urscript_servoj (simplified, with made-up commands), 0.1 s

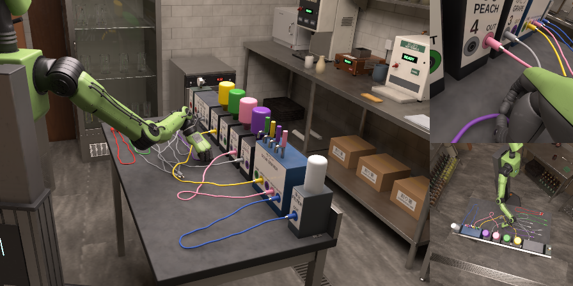R joints 19 40 66 -100 125, 411 -597 7, 16 -18 -97, -76 -66 0, 0, tips 18 37 107, 19 53 108, 6 45 65, -10 43 57. Torso joints 760. Base. Camera -1183 -737 845, 90 6 -42, 8 -100 4
servoj([0.3240, 0.7049, 1.1535, -1.7422, 2.1853])
rq_move(255)
set_thumb([0.018, 0.037, 0.107])
set_index([0.019, 0.053, 0.108])
set_middle([0.006, 0.045, 0.065])
set_ring([-0.010, 0.043, 0.057])
set_torso([0.760])
set_base([0.000, 0.000, 0.0000])

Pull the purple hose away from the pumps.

servoj([0.3260, 0.7206, 1.1989, -1.7966, 2.1831])
set_thumb([0.018, 0.040, 0.105])
set_index([0.020, 0.050, 0.106])
set_middle([0.006, 0.044, 0.067])
set_ring([-0.010, 0.042, 0.058])
set_base([0.000, 0.000, 0.0001])
